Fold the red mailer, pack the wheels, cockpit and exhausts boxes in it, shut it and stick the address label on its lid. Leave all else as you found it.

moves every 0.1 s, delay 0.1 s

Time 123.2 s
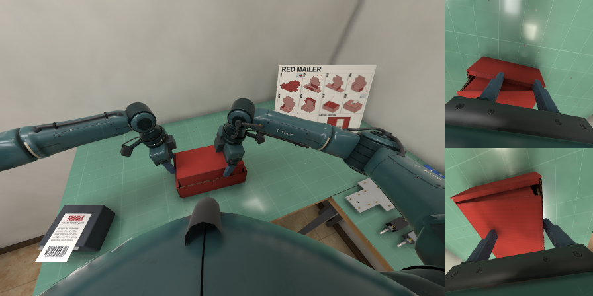C549 R501615334478598501527507404090e582569307 L456618334514599503473500596058e390553287 E495549

R501507493488500496500
R501508496488500496500
R500508498490500497500
R500507498 L499506499
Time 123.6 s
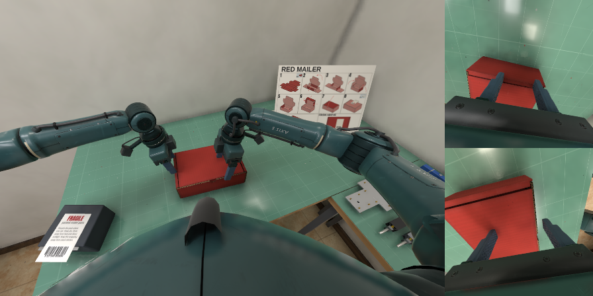C549 R501617332482598488527494404090e579569308 L456619334514599503473500596058e390553287 E495549

R501507498496500499500
hold
hold
R501499498497500499494 L498498499500500501494
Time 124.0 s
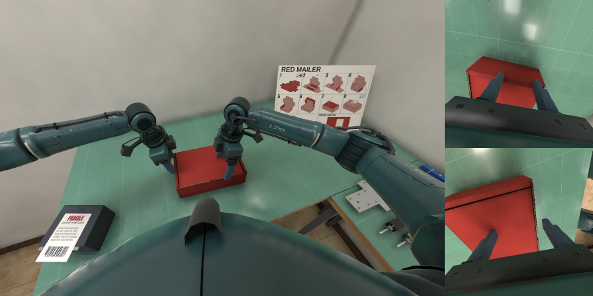C549 R501617332482597485527490404089e578569309 L456619334514599504473500596058e390553287 E495549

R502490499497499499500 L496489499
R505478501498497499494 L493476500503501501494
R510470505500494499494 L489468500505503502494
R519475511502489498494 L484473500509505503500
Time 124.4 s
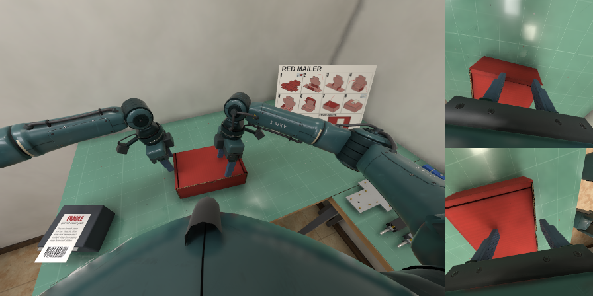C549 R502612331484597483528488405080e578567309 L455614334513599505474499596052e388551285 E495549

R526485515502485498494 L479482502512507504500
R531492518503483498494 L476490503515508504500
R533495520504481498494 L475493504517508504500
R534496520504480497494 L475494503517509504500e480495471
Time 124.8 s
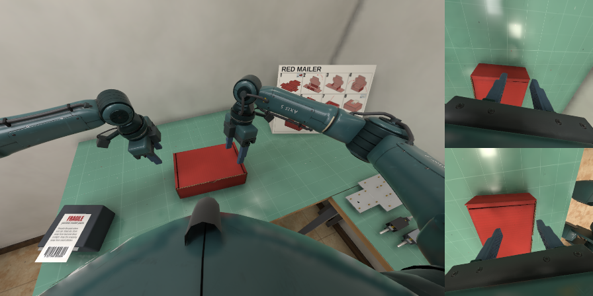C549 R512605337489598484546491412068e583561310 L447605335509597520483481597046e381547278 E495549

R534496520504480498494 L475494503517509503497e481494469
R534497520504481498494 L476494504517509502500
R534497520504481499494 L476494504518509502500
R534496521505480499494 L476493503518509501500
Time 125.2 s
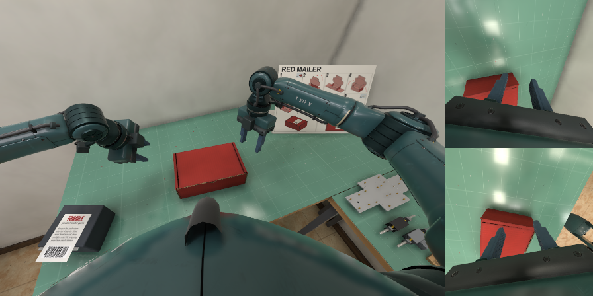C549 R527603346496599488569494428056e589557309 L436603336510590543497457590043e373545265 E495549

R533496521505480499494 L476493502518509500500
R533495521505480500494 L476492503518509500500
R534496521504481500494 L477492502517509499500
R536496522504483500494 L477492502517509498500
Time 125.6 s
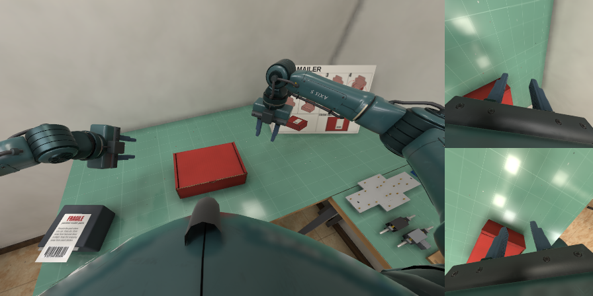C549 R543601355500600495589498454041e597553306 L425599338517573566509432573043e366543244 E495549

R535496522504484500494 L477492502518509498500
R528496518503488500494 L478492502518509497500
R519498512502493500495 L478492502517509496500
R510499506501497500500 L477491501517510495500
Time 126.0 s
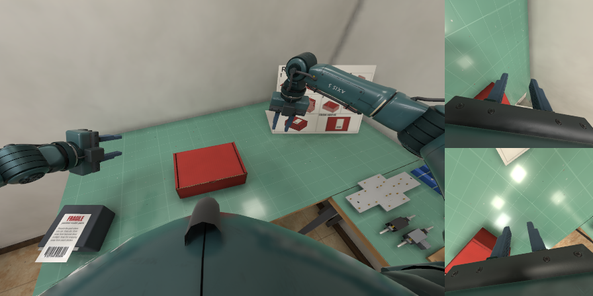C549 R555599363500600499596499472032e600551304 L417596338528556578514417554043e365541234 E495549

L475490500517509495500
L472490500517508494500
R499500500500500500500 L471489500515508494500
L475492499511507496500
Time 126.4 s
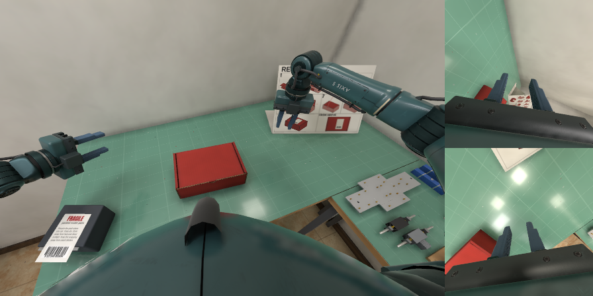C549 R558599364500600500597500474030e600550304 L404591339543530585513405528043e365539227 E495549

L483494499507505497500
L492497500504502498500
hold
L500499501
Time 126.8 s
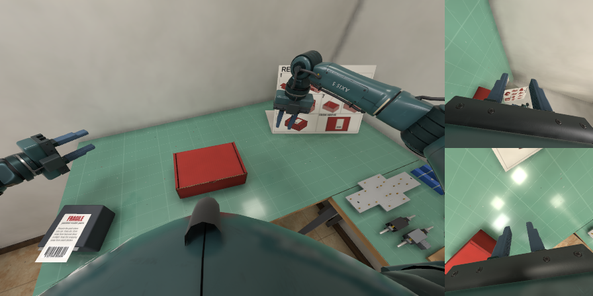C549 R557599365500600500597500474030e600550304 L398589338549521584510402518043e365539228 E495549

hold
hold
L500500500 B500500501
B497497507
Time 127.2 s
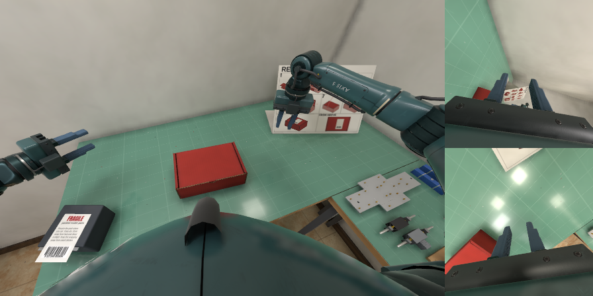C549 R557599364500600500597500474030e600550304 L398589339549521585510402518043e365539228 E495549

B491491520
B485484535
B480477548
B476472559
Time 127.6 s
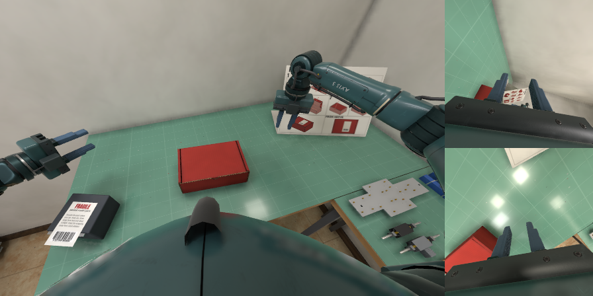C549 R557599364500600500597500474030e601550304 L398589339549521585510402518043e365539228 E495549

R501500500 B473468567
B470465573
B469464575
B470464575
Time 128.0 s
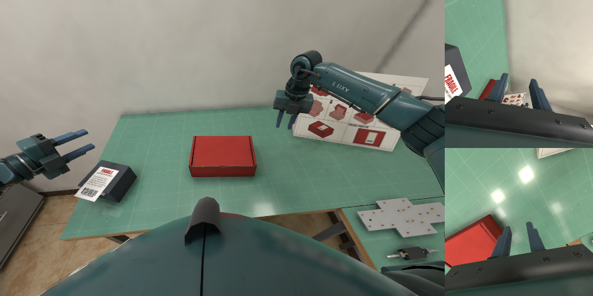C549 R558599364500600500597500474030e601550303 L398589339549521585510402518043e363539233 E495549

B472466571
B474469565
B478474555
B482480543
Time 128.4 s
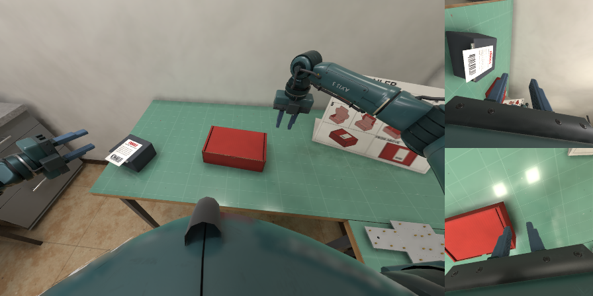C549 R557599365500600500597500474030e600550303 L398589339549521585510402518043e364539232 E495549

B488486530
B494493516
hold
hold
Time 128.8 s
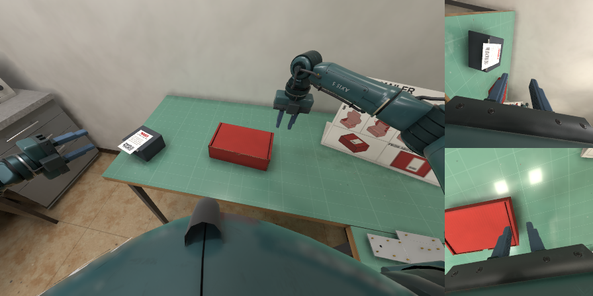C549 R557599365500600500597500474030e600550304 L398589339549521585510402518043e365539228 E495549

hold
hold
L500502500
L501511502
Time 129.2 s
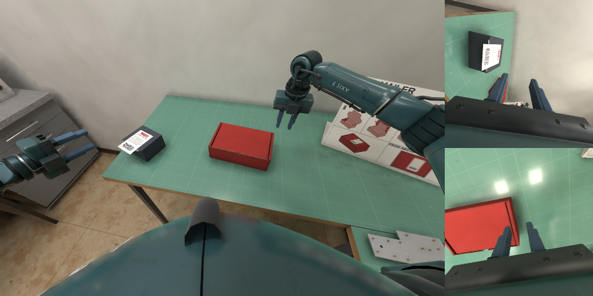C549 R557599365500600500597500474030e600550304 L398589339549521585510402518043e365539228 E495549

L502523504500501500500
L504538507500502500500
L505548509500502500500
L507549511500502500500
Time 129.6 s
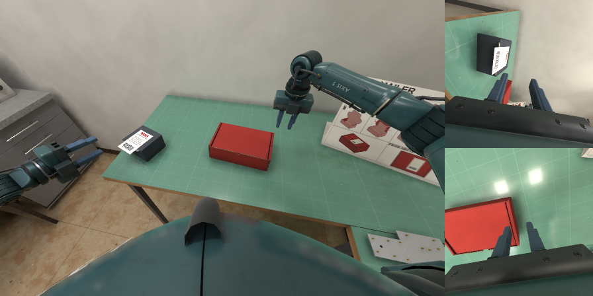C549 R557599365500600500597500474030e600550304 L399601341551521584511402518043e365543233 E495549

L509542514
L512528519
L514516523
L513508521
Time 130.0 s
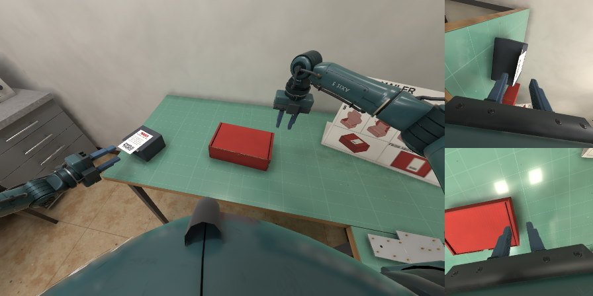C549 R558599364500600500597500474030e600550304 L404616348552520583511402517043e368553246 E495549

L509505515
L504502508
hold
hold
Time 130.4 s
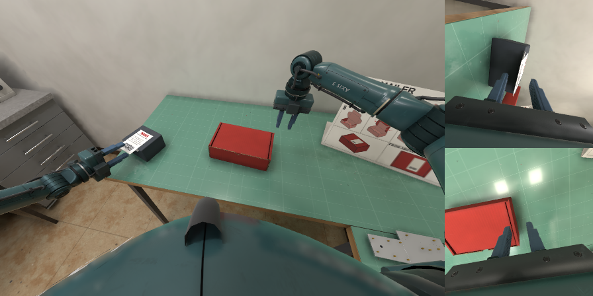C549 R558599365500600500597500474030e600550304 L407618353552521583511402517043e370557251 E495549

hold
L500500500500501500460
L500500500500501500460
L500500500500500500460
hold
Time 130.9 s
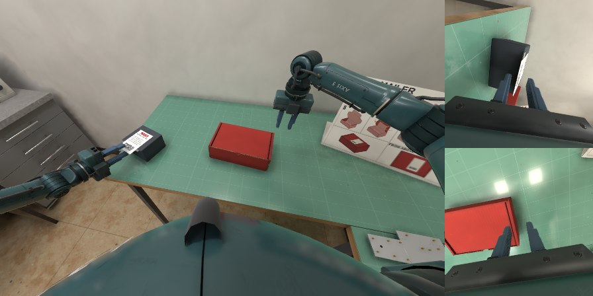C549 R558599365500600500597500474030e600550304 L407618353552521583511402517022e370557251 E495549

hold
hold
hold
hold
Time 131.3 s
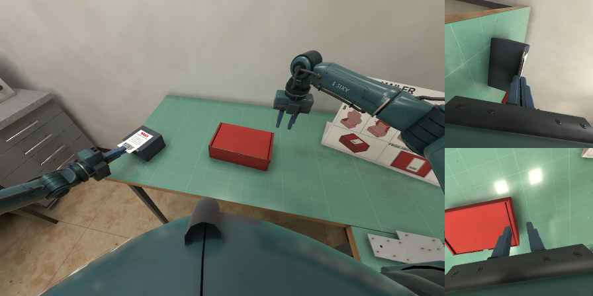C549 R557599365500600500597500474030e600550304 L407617353552520583511402517001e370557251 E495549

hold
hold
L500499500497500502500
L501495501494500504500
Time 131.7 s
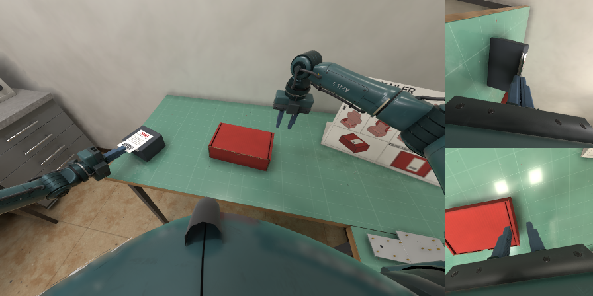C549 R557599365500600500597500474030e600550304 L407617353552520583510402517000e370557251 E495549

L502486503492500505500
L503478505491500506500
L505470507492500505500
L508466507494500504500
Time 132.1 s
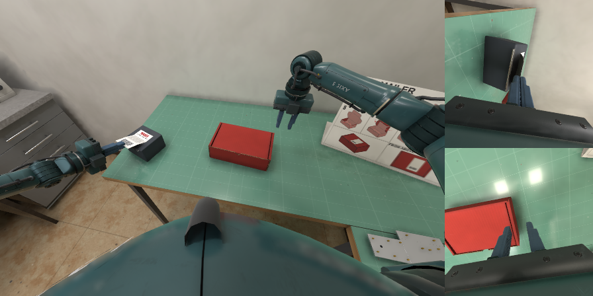C549 R558599364500600500597500474030e600550304 L408609355550535579519406530000e368548250 E495549

L515468506497499502500
L524473506500498500500
L528484504501498499500
L529494501502499499500
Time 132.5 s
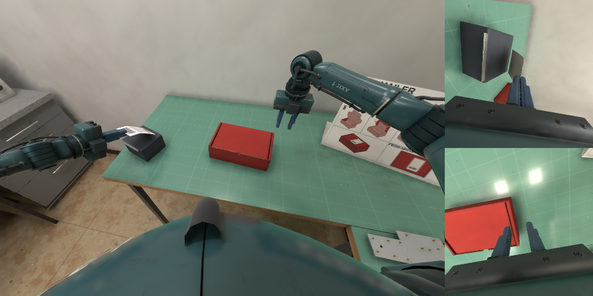C549 R558599365500600500597500474030e600550304 L415598357548537580519407532000e367543250 E495549

L528499500502499499500
L529500500501498499500
L531500500501498499500
L531501499501498500500e509538498
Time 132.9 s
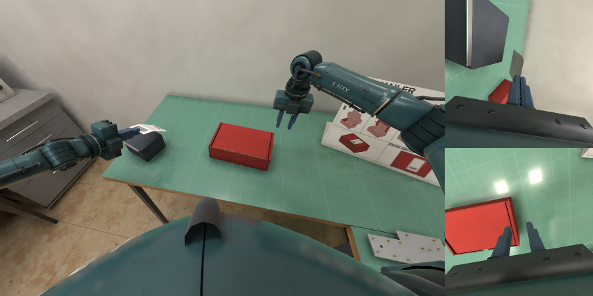C549 R557599365500600500597500474030e600550304 L429598357546535581517406531000e369555250 E495549

L531501499501497499500e512538500
L539502499502497499500
L549501500502496499500
L554502500502495499500
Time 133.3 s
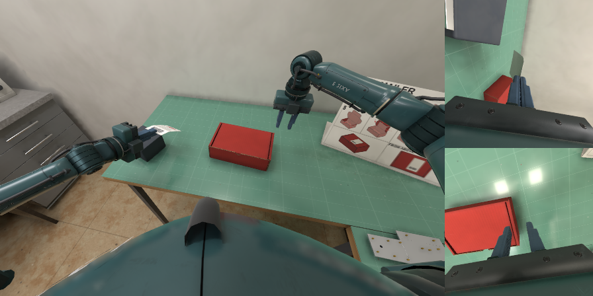C549 R558599365500600500597500474030e600550304 L443599357544533584516406529000e373567250 E495549

L555501500502495499500e536547515
L555501499502496499500e540542516
L555501499502496499500e545539516
L556502499502496499500e550537514
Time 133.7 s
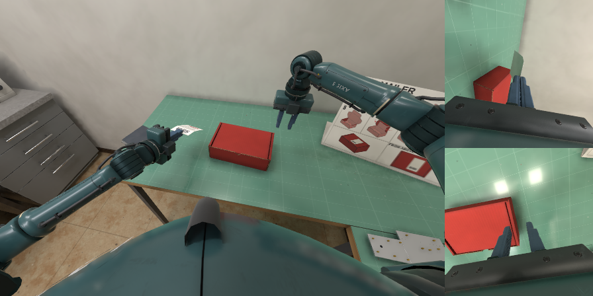C549 R558599365500600500597500474030e600550304 L469599356538530588512405528000e393591258 E495549

L556503499502496499500e553533513
L556503498502496499500e555528511
L555502498502496500500e556523509
L555502499502496500500e557518507
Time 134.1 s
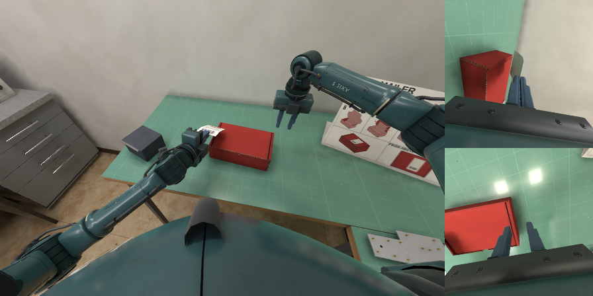C549 R558599364500600500597500474030e600550304 L490600356533527590509404526000e410601262 E495549

L555502499502496499500e556513506
L554502498502497499500e553508505
L551502498501498500500e549504504
L540502498501499500500e538501502
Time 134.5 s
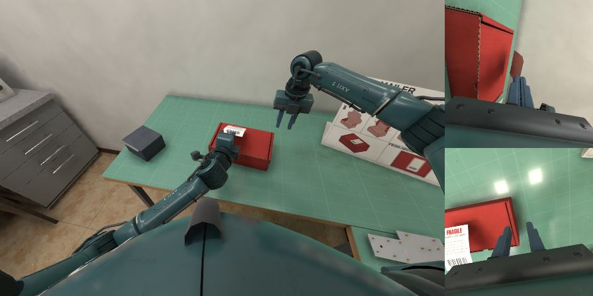C549 R557599365500600500597500474030e600550304 L513600356528525593507403524000e434607265 E495549

L527501499e525499501
L514501499e513499501
Le505500501
hold
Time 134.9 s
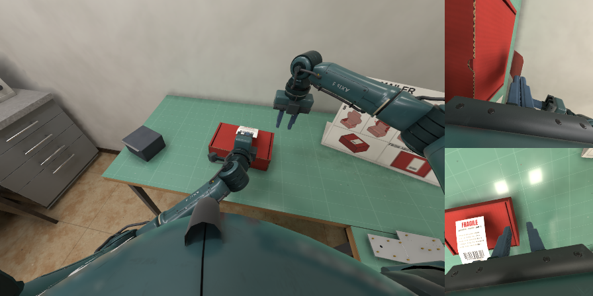C549 R557599365500600500597500474030e600550304 L523601355527524593507403523000e446607265 E495549

hold
R492501503 L500505500
R483503507500501500500 L500510500
R470505512 L500517500501501500500
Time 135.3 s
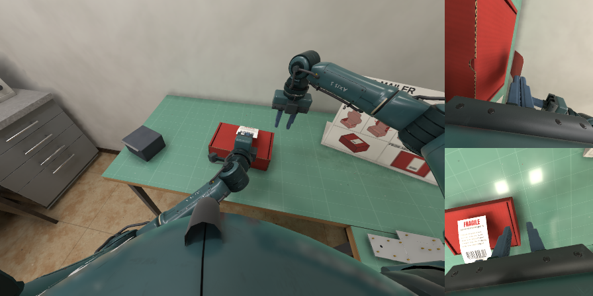C549 R555599365500600500597500474030e599550304 L523602355528524593507403523000e446607265 E495549

R461507515500502500500 L500521501e496502495
R457508516 L500522500502501499500e497502495
R458509516501502500500 L500520499502501499500e498503493
R464515514501502500500 L500515499e502504491
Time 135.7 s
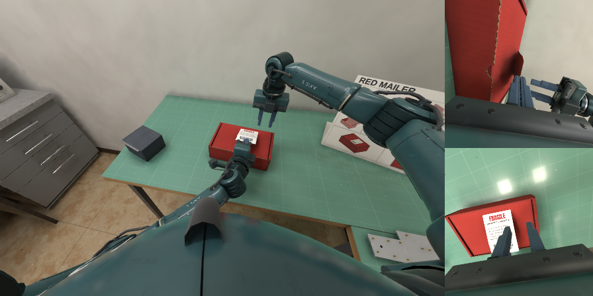C549 R537603372500600499596500471030e582552313 L523611355529521593506402520000e445609262 E495549

R473521510 L500509500e504503492
R485524505
R495520502
R500512501 L500500500
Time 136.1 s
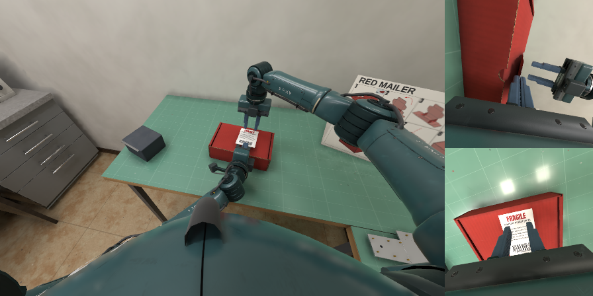C549 R530611375500600499596500470030e574554315 L523614355529521593506402520000e446610260 E495549

hold
hold
hold
R500506500 L500500500500500500514
R500513500 L500499500
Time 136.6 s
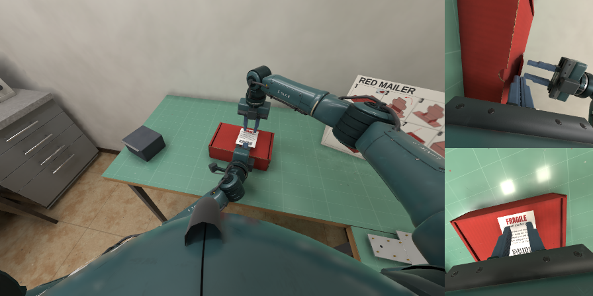C549 R530613375500600500596500470030e573555315 L523614355529521593506402520000e446610260 E495549

R500515500 L500498500
R500512500 L500497500
R500507500 L500497500
L500497498
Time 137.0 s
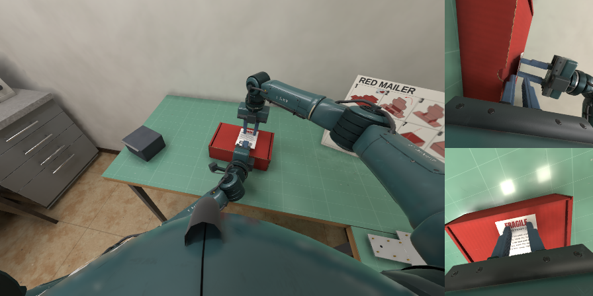C549 R530618376500600500595500470030e572557314 L523613355529521593506402520014e446610260 E495549

L496498488
R500504499 L493498476
L491500473
L493503477e488505483
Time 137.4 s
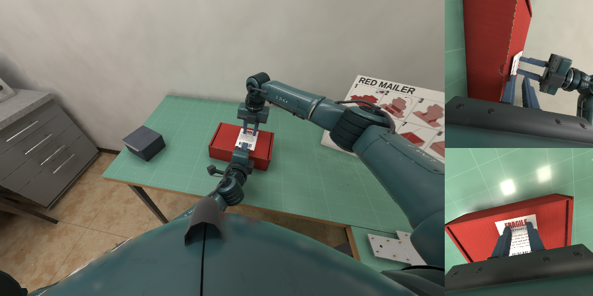C549 R530618376500600500595500470030e573558314 L521612348529521593506402520014e443612254 E495549

L496514487e492503488
L499522496e498502492
L501523504
L502516507
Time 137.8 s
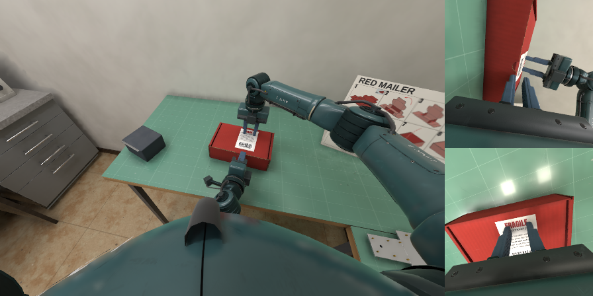C549 R530618376500600501595500470030e573558314 L520617344529521593506402520014e441613251 E495549

L502509508
L502503507
hold
hold
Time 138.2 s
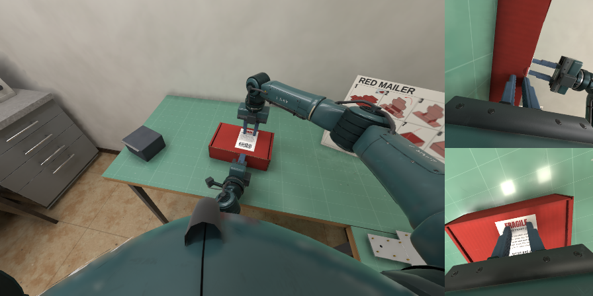C549 R530618376500600501595500470030e573558314 L520621346529521593506402520014e443613251 E495549

hold
R498504494
R496504487
R494504479
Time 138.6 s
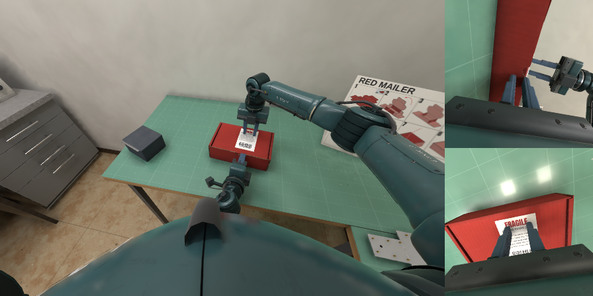C549 R530618375500600501595500470030e573558314 L520621346529521593506402520014e443613251 E495549

R492504474
R491504471
R491504470
R492504471
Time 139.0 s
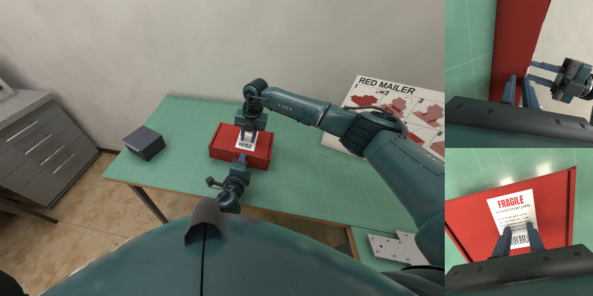C549 R526618364500600501596500470030e579559312 L520621346529521593506402520014e443612251 E495549

R492504472
R493503476
R495503482
hold
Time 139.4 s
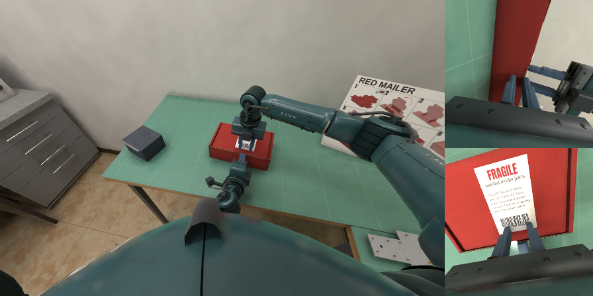C549 R523619354500600501596500470030e583561310 L520621346529521593506402520014e443612251 E495549

R499503496
hold
hold
R501496500 L499498496
R503488501 L496494490
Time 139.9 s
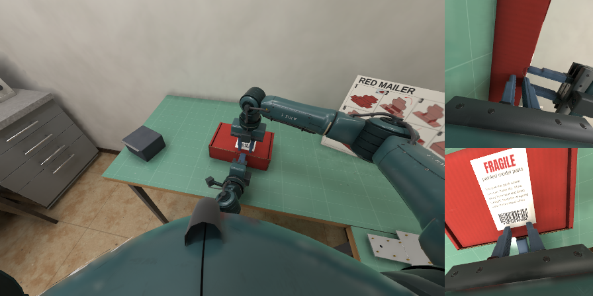C549 R523619353500600501595500470030e584561310 L520621346529521593506402520014e443612251 E495549

R510476502 L491488484e493504482
R519470501 L485482483e489504479
R531470500 L477476489e481501488
R540473499 L472471497e475498500
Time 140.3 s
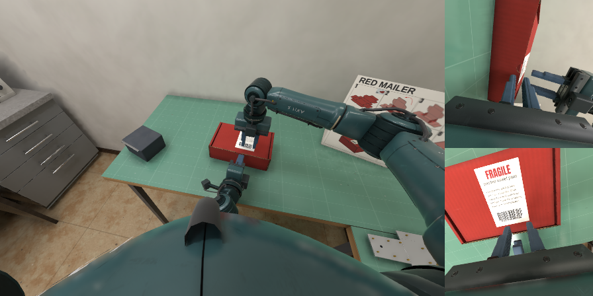C549 R527610353500600500596500470030e588558309 L517616341529521593506402520014e440614246 E495549

R545474498 L468469505e472496508
R545475497 L467468510e471493513
R543477497 L468469511e472492514
R539480497 L471473510e476491513
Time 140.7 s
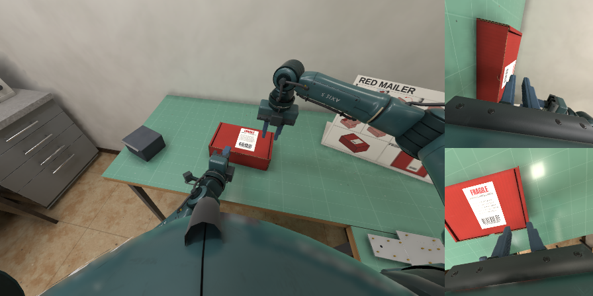C549 R545599352500600501596500470030e601552303 L504604341530521593506402520014e429612248 E495549

R530485498 L478480507e482493509
R520490499 L486486505e488495506
R510495500 L493494502e494498503
Le498499501
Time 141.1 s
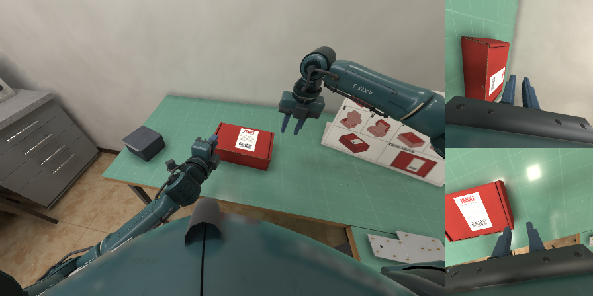C549 R558592351500600500596500471030e609548297 L494595345530521593506402520014e421609252 E495549

L500500500
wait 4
R500501500
hold
hold
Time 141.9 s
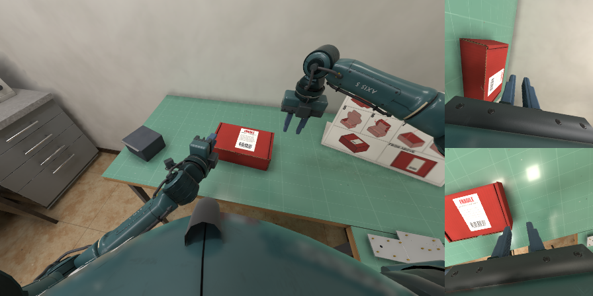C549 R559592351500600500596500470030e609548297 L494594345529521593506402520014e420609252 E495549

hold
hold
hold
hold
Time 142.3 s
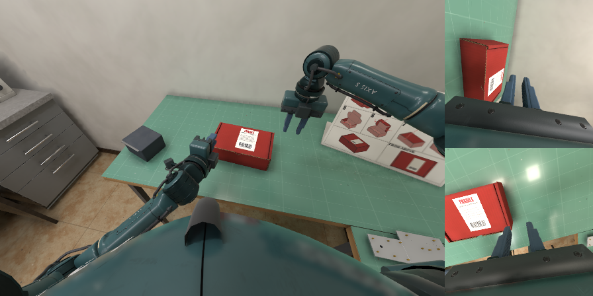C549 R559592351500600500596500470030e609548297 L494594345529521593506402520014e420609252 E495549

hold
hold
hold
hold
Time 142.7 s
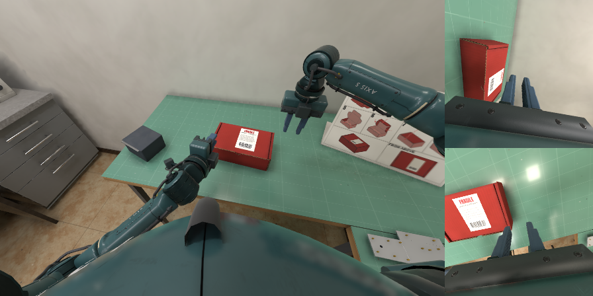C549 R559592351500600500596500470030e609548297 L494594345529521593506402520014e420609252 E495549

done
